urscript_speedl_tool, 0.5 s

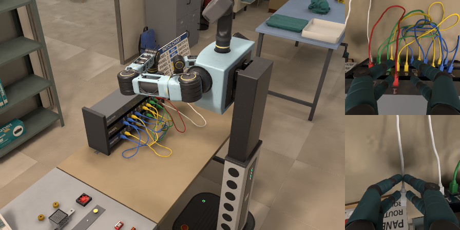R 34 1124 1748, -1 100 1, -73 0 -68, 0, tips 19 -8 132, 19 8 132, -19 13 130, -19 -10 131. L -103 986 1552, -1 100 0, -52 0 -85, 34, tips 19 26 131, 19 -24 131, -19 -24 131, -19 24 131. Base. Camera 1219, 0 59 81, 100 0 0

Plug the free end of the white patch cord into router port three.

speedl(in_tool([0.054, 0.124, -0.164, 0.00, 0.01, -0.30]), a=5) # right
rq_move(254) # right
set_thumb([0.000, 0.000, 0.000]) # right
set_index([0.000, 0.000, 0.000]) # right
set_middle([0.000, 0.000, 0.000]) # right
set_ring([0.000, 0.000, 0.000]) # right
speedl(in_tool([0.129, 0.218, -0.001, 0.00, 0.00, 0.00]), a=5) # left
rq_move(168) # left
set_thumb([0.000, -0.002, 0.000]) # left
set_index([0.000, 0.006, 0.000]) # left
set_middle([0.000, 0.004, 0.000]) # left
set_ring([0.000, -0.004, 0.000]) # left
set_base([0.000, 0.000, 0.000])
